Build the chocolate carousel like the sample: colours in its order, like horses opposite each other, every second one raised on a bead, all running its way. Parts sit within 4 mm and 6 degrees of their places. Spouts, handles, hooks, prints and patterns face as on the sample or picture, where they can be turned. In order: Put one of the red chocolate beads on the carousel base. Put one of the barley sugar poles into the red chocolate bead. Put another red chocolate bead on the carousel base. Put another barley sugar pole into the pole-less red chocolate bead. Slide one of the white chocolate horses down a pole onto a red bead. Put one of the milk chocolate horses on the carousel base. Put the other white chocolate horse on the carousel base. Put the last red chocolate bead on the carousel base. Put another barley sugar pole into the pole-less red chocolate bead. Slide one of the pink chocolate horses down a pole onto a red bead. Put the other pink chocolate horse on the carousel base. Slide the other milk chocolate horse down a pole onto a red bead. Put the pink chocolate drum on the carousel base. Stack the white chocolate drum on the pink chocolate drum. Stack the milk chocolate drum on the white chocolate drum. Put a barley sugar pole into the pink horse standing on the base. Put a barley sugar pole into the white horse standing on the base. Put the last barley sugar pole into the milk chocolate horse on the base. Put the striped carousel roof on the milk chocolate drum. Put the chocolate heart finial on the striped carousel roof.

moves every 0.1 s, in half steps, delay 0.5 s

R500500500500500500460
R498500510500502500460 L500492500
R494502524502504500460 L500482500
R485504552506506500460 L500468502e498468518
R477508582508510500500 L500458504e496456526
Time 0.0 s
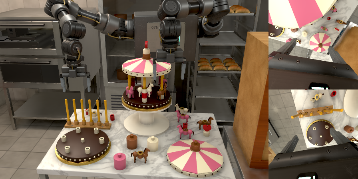C524 R428634545500600500600500499110e402539595 L536611521500600500600500499110e590537551

R472508604510512498500e463522577 L500452504e491452530
R468510613510514498500e468510585 L500450504e489454532
R468510613510514498500e480494586 L500452502e489456532
R468510613512514500500e488486586 L502454498e489458532
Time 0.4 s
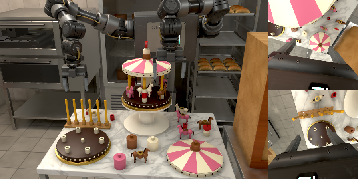C524 R427634548500600501600500497083e401539597 L536609521500600500600500499110e589536551

R470508611512514498500e490490588 L502464498e489466530
R470510613512514498500e501482584 L502474498e492476522
R470510613512514498500e511468580 L500486500e496488512
R466510615512516498500e517462576
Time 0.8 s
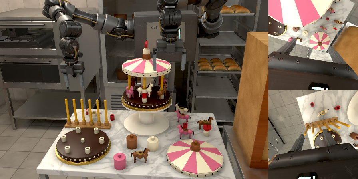C524 R420636569501600507599500488064e394543611 L536599522500600500600500499110e587527557

R468510611512516498500
R470510607512514498500
R476512596510512498500 L502500500
R479516580508510498500
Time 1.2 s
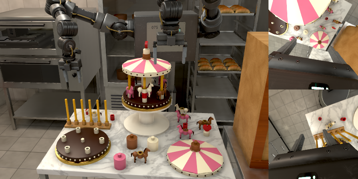C524 R414639591504599514598499479064e391541629 L536592521500600500600500499110e585520563

R485516554506506498500
R491516532504504498500
R496510514
hold
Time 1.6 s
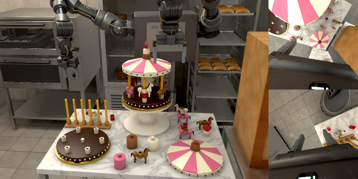C524 R407641613507597521595500469064e395534643 L536592521500600500600500499110e585519563

R500500500
hold
hold
B500500501
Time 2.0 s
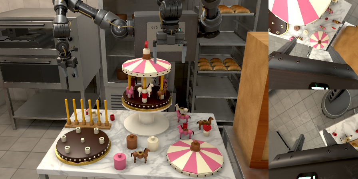C524 R404644623509597524594500465064e396532649 L536592521500600500600500499110e585519563

B497500508
B491500520
B485500535
R504498502 L506496504 B480499547
L508496506 B475499558
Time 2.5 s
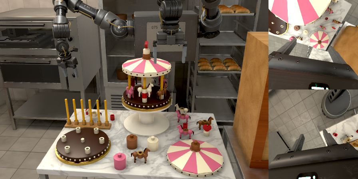C524 R404645623509597524594500465064e396533649 L536592521500600500600500499110e585519563

R504498500 B471498565
L502500502 B469498571
B468498575
B467498575
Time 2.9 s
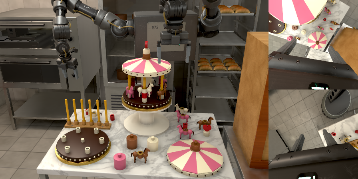C524 R405645619508596525595500470064e396533645 L543592524500600500600500504110e589519569

B468498573
B470498569
B474498561
B477499551
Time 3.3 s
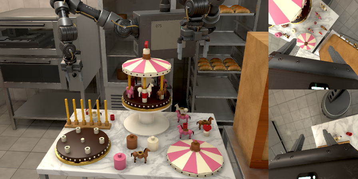C524 R414645605503597526599500488064e400533628 L567592539500600500597500523110e604519591

B482499540
R498500500 B488499527
R498500500 B494499514
R498500500 L498502496
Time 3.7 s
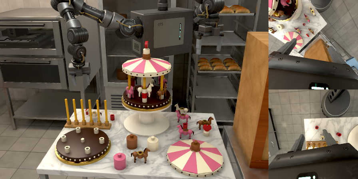C524 R426645591497597526599500511064e407533611 L591592560500600500590500544110e615519619

hold
hold
hold
L500498502
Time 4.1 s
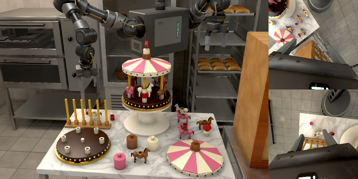C524 R435645585494597525597500523064e413533602 L601592575500600500583500555110e618519637

hold
hold
hold
hold
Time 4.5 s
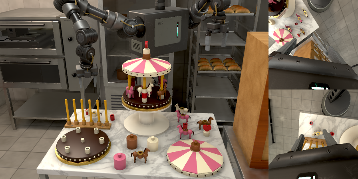C524 R435645584494597525597500524064e414533602 L602592575500600500583500556110e618519637

R500506500 L500506500
R500518502e500520500 L500518502e500518500
R500536502e500536500 L500536502e500536500
R502548500e500548500 L500548500e502548500
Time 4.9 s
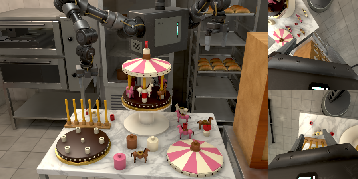C524 R435645585494597525597500524064e414533602 L601592576500600500583500556110e618519637

R500550498e500548498 L500550498e502548498
R500544500e500544500 L502544500e500544500
R500528502e502532504 L502530502e496534502
hold
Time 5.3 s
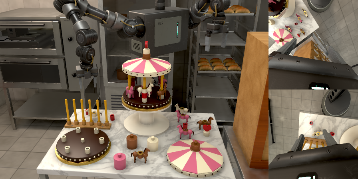C524 R435646585494597525597500524064e413534601 L601594575500600500583500556110e618521637

L500500502
hold
hold
hold
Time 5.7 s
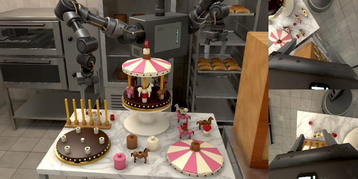C524 R435656584494597525597500524064e413544601 L601604575500600500583500556110e618530637

R498504504500500500478
R494510512
R488536522
R484564528
